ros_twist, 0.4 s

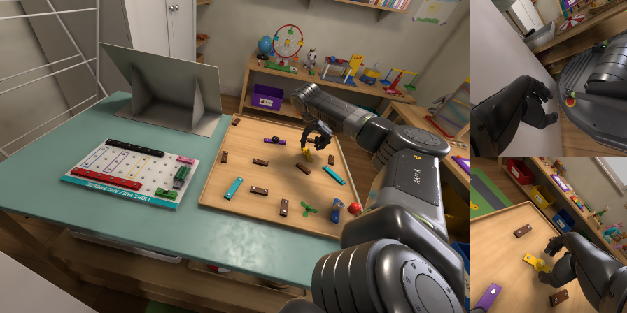R 326 -735 813, 0 0 -100, -65 -76 0, 43, tips 15 18 124, 23 75 125, 6 75 125, -10 40 66, -21 40 59. L 23 255 439, 5 -16 -99, -84 53 -13, 31, tips 15 -23 124, 21 -70 126, 4 -70 125, -12 -71 122, -28 -73 109. Base. Head -45 34. Camera 151 -64 1246, 47 -58 -66, -69 -71 14

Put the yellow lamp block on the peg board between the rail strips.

right_twist: {linear: {x: -0.002, y: 0.001, z: -0.065}, angular: {x: 0.00, y: 0.00, z: 0.00}}
right_gripper: {position: 0.037}
right_thumb: {thumb_x: 0.000, thumb_y: 0.010, thumb_z: 0.000}
right_index: {index_x: 0.000, index_y: -0.010, index_z: 0.000}
right_middle: {middle_x: 0.002, middle_y: -0.011, middle_z: 0.000}
right_ring: {ring_x: 0.000, ring_y: 0.000, ring_z: 0.000}
right_little: {little_x: 0.000, little_y: 0.000, little_z: 0.000}
left_twist: {linear: {x: 0.000, y: 0.000, z: 0.000}, angular: {x: 0.00, y: 0.00, z: 0.00}}
left_gripper: {position: 0.031}
left_thumb: {thumb_x: 0.000, thumb_y: 0.000, thumb_z: 0.000}
left_index: {index_x: 0.000, index_y: 0.000, index_z: 0.000}
left_middle: {middle_x: 0.000, middle_y: 0.000, middle_z: 0.000}
left_ring: {ring_x: 0.000, ring_y: 0.000, ring_z: 0.000}
left_little: {little_x: 0.000, little_y: 0.000, little_z: 0.000}
cmd_vel: {linear: {x: 0.000, y: 0.000}, angular: {z: 0.000}}
head: {pan: 0.00, tilt: 0.00}
